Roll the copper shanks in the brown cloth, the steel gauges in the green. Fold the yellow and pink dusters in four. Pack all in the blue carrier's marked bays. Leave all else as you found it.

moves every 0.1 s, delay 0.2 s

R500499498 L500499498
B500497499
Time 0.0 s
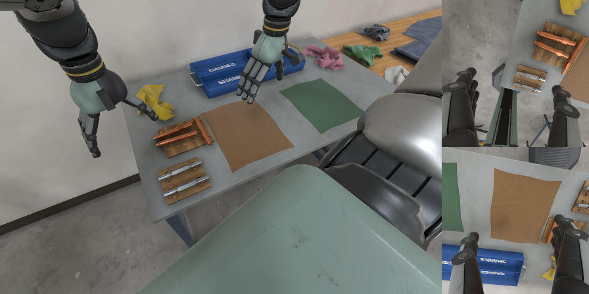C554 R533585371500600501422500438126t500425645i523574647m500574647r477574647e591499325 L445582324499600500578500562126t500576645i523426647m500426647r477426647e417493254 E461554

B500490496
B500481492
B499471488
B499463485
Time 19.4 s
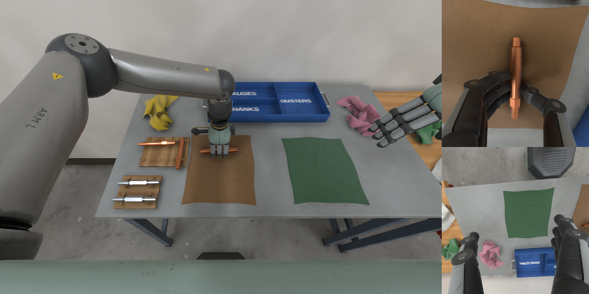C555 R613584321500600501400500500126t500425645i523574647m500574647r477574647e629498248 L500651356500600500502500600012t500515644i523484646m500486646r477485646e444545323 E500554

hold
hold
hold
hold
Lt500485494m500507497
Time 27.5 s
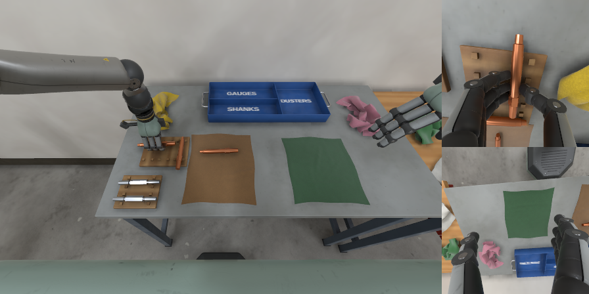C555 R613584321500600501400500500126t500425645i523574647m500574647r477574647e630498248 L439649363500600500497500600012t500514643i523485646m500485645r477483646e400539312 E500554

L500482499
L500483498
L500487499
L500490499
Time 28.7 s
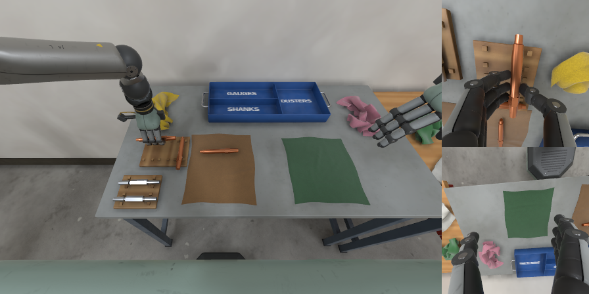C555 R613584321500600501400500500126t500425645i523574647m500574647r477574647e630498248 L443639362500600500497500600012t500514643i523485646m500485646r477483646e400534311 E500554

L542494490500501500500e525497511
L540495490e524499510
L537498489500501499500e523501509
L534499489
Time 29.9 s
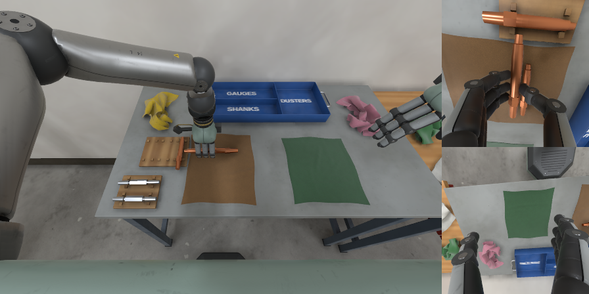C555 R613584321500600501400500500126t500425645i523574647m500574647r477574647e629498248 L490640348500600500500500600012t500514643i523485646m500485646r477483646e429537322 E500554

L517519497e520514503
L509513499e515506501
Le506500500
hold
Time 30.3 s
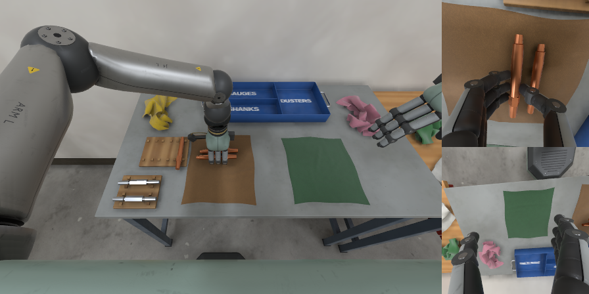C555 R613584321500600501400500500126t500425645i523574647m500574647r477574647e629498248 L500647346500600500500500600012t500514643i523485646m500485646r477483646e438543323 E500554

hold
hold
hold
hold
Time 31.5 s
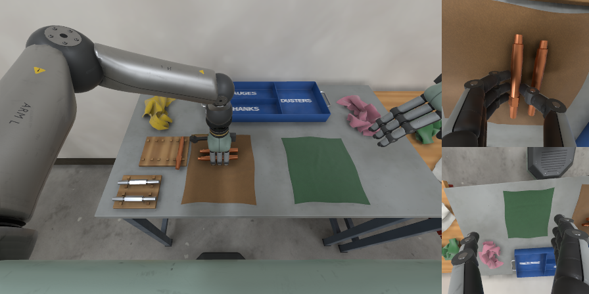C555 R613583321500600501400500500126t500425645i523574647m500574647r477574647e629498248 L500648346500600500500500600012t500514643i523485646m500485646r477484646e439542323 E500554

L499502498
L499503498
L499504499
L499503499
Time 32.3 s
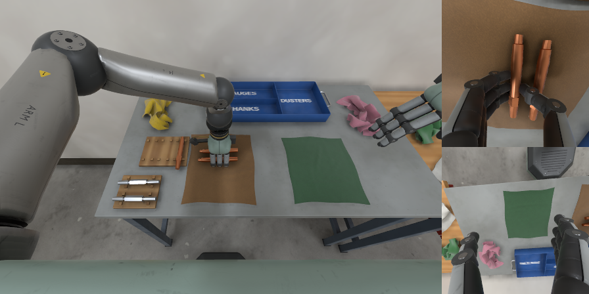C555 R613583321500600501400500500126t500425645i523574647m500574647r477574647e629498248 L500651346500600500500500600012t500514643i523485646m500485645r477484646e439544323 E500554

hold
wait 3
Lt500485494i500509497m500508497
L499500498t500486494r500510497
L499499498t500491497i500506498m500505498r500507498
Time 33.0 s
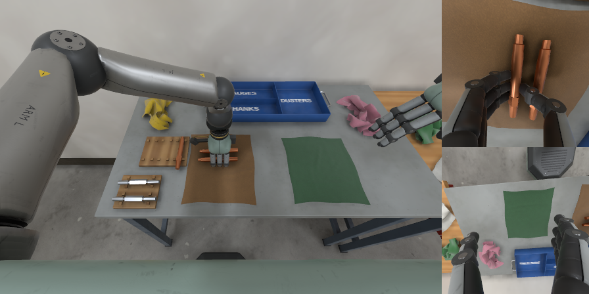C555 R613583321500600501400500500126t500425645i523574647m500574647r477574647e629498248 L500650346500600500500500600011t500514643i523485646m500485646r477483646e439543323 E500554

L499499498t500500501i500500499m500499499r500501499
L499499498t500505501i500497500m500496500r500498500
Lt500505501i500496500
L499499498m500497501
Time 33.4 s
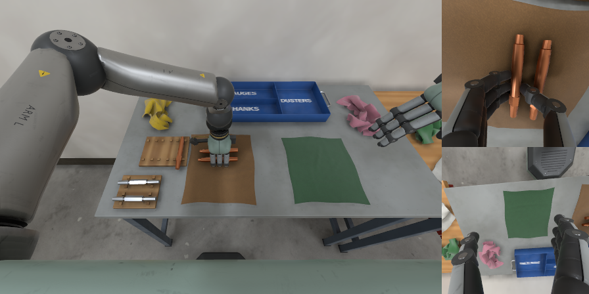C555 R613583321500600501400500500126t500425645i523574647m500574647r477574647e629498248 L501650346500600500500500600014t500516644i523485646m500485646r477483646e439543323 E500554

Lt500504500i500497500m500497500r500498500
Lt500504500m500497500r500497500
Lm500498500r500498500
Lt500501500
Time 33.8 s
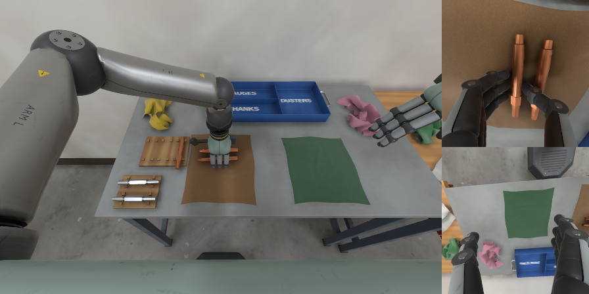C555 R613583321500600501400500500126t500425645i523574647m500574647r477574647e629498248 L501650345500600500500500600022t500521645i523481646m500481646r477481646e439543323 E500554

hold
hold
L499484499
L499470499i500499500m500499500r500499500
L498473499501502500500
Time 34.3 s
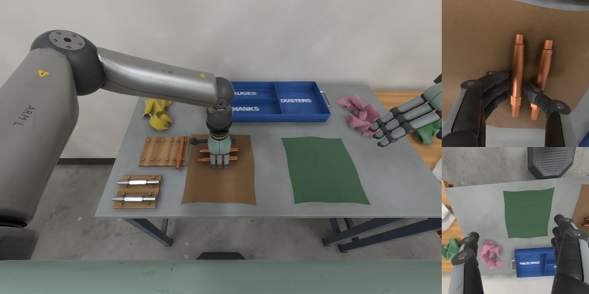C555 R613583321500600501400500500126t500425645i523574647m500574647r477574647e629498248 L500650345500600500500500600025t500523645i523480646m500480646r477480647e439543323 E500554

L496485499500503500500t500501500i500498500m500498500r500498500
L494491500500506500500m500499500
L492492501500509500500i500498500m500499500
L490493501500511500500t500501500m500499500r500499500
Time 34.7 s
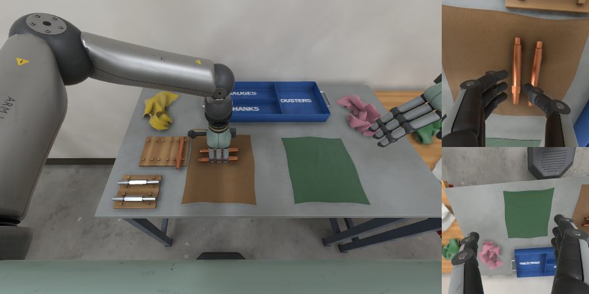C555 R613583321500600501400500500126t500425645i523574647m500574647r477574647e629498248 L500641346500600500502500600026t500523645i523479646m500479646r477479647e437537323 E500554

L488493501500513500500t500502500m500498500r500499500
L486494501500515500500i500499500r500499500
L485495502500516500500t500502500i500499500r500498500
L485496502500516500500i500499500
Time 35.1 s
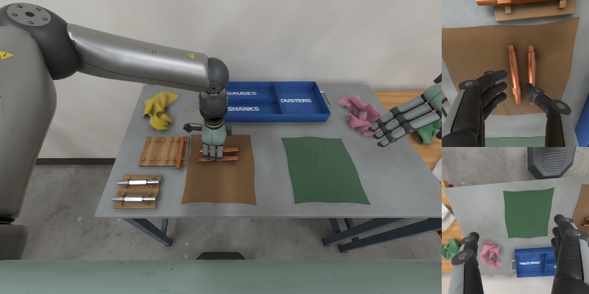C555 R613583321500600501400500500126t500425645i523574647m500574647r477574647e629498248 L496638346500600500519500598029t500524645i523477646m500477646r477477647e434534322 E500554

L484496503500517500500i500498500m500499500
L483497503500518500500t500501500r500499500
L484497502500518500500t500502500m500498500r500499500
L484497502500517500500i500499500r500499500e494492497
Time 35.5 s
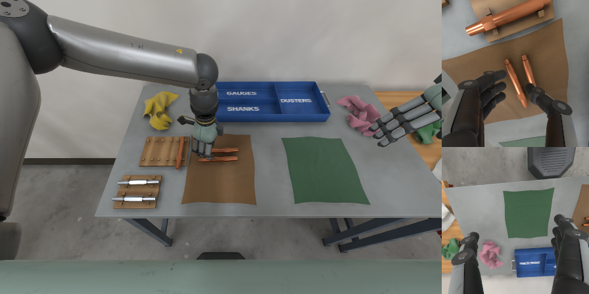C555 R613583321500600501400500500126t500425645i523574647m500574647r477574647e629498248 L490636348500600500543500591032t500526645i523476646m500476646r477476647e429531320 E500554

L485498502500517500500i500499500r500499500e494492497
L486499502501516500500r500499500e494494497
L486500502501515500500
L485500502500515500500
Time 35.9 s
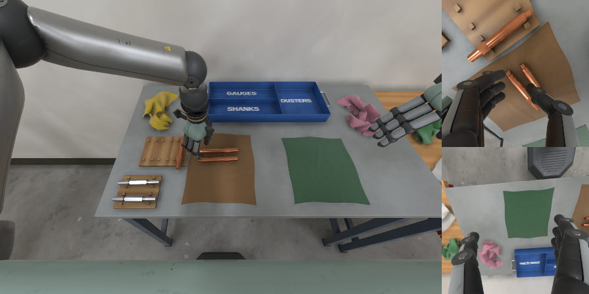C555 R613583321500600501400500500126t500425645i523574647m500574647r477574647e629498248 L483635349500600500565500576035t500527645i523475646m500474646r477475647e426528319 E500554

L485501502500516500500t500501500i500499500m500499500r500499500
L485502502500517500500
L484502502500517500500
L483503502500517500500e490503498
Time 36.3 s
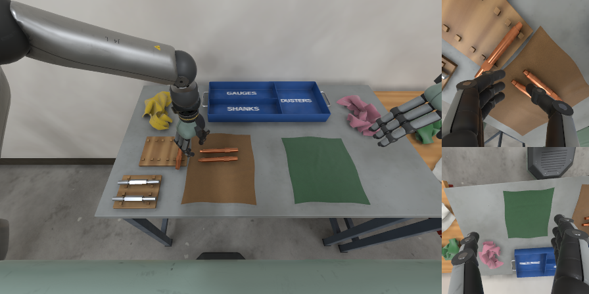C555 R613583321500600501400500500126t500425645i523574647m500574647r477574647e629498248 L477636350500600501581500558036t500528645i523474646m500474646r477474647e422525318 E500554

L484504502500517499500i500499500m500499500r500499500e488508499
L484504502500517499500e490507499
L484503503500517500500e490507499
L486503502500515500500e490509499
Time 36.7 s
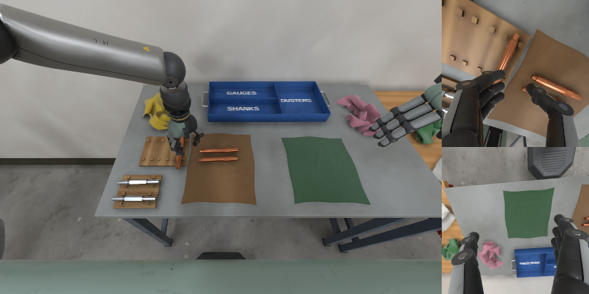C555 R613583321500600501400500500126t500425645i523574647m500574647r477574647e629498248 L471637352500600500594500535037t500528645i523473647m500473647r477473647e417526317 E500554

L488503501500513500500t500501500e493506499
L489504501500512500500
L490502501501510500500
L493501501501506500500
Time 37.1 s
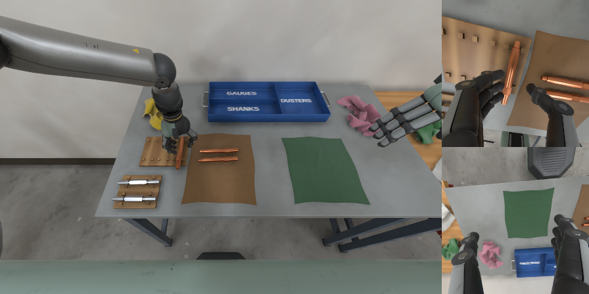C555 R613583321500600501400500500126t500425645i523574647m500574647r477574647e629498248 L465639353500600500599500512038t500528645i523473647m500473647r477473647e413529316 E500554

L495501500500504500500e498507501
hold
hold
hold
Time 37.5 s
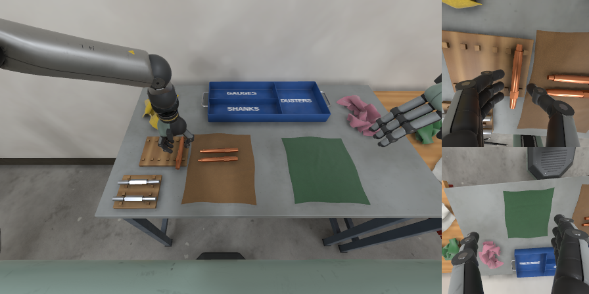C555 R613583321500600501400500500126t500425645i523574647m500574647r477574647e629498248 L462640354500600500600500501039t500529645i523473647m500473647r477473647e411530315 E500554

hold
hold
L499501499
L499503499t500498500i500501500m500501500r500501500
L499504500t500495499i500502500m500502500r500503500
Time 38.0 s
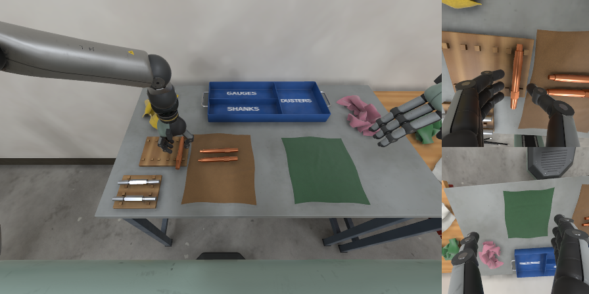C555 R613583321500600501400500500126t500425645i523574647m500574647r477574647e629498248 L462640354500600500600500500039t500529645i523473647m500473647r477473647e411530315 E500554

L500505500t500499500i500500501m500501500r500501500
L500505500t500496499i500502499m500502499r500502499
L499505499t500500501i500501500m500501500r500501500
L499505499t500499500i500502500m500502500r500501500
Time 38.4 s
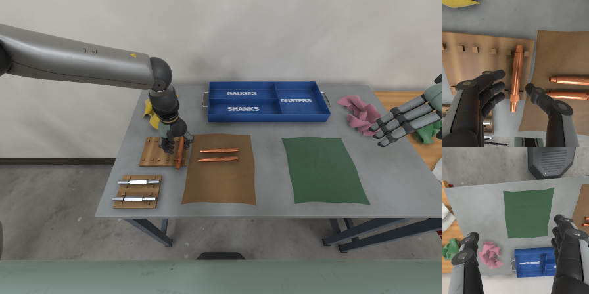C555 R613583321500600501400500500126t500425645i523574647m500574647r477574647e629498248 L462642354500600500600500500035t500527645i523473647m500474646r477474647e411531316 E500554

L499505500t500498500i500501500m500501500r500501500
L499504500t500494498i500503499m500503499r500503499
L499505499t500499500i500501500m500500501r500501500
L500505499m500501500
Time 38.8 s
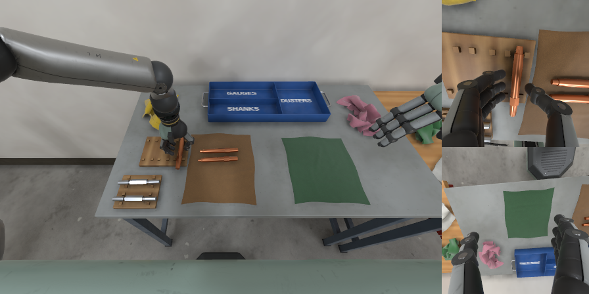C555 R613583321500600501400500500126t500425645i523574647m500574647r477574647e629498248 L462645355500600500600500500032t500525645i523475647m500476646r477476646e412533316 E500554

L499505499m500499501
L499504499i500501500m500501500
L499504499r500501500
L499503499
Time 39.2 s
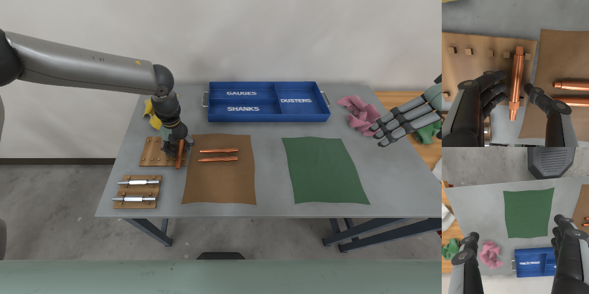C555 R613583321500600501400500500126t500425645i523574647m500574647r477574647e629498248 L462647355500600500600500500030t500524645i523476647m500476647r477476646e412534317 E500554

hold
L499499499
hold
hold
hold
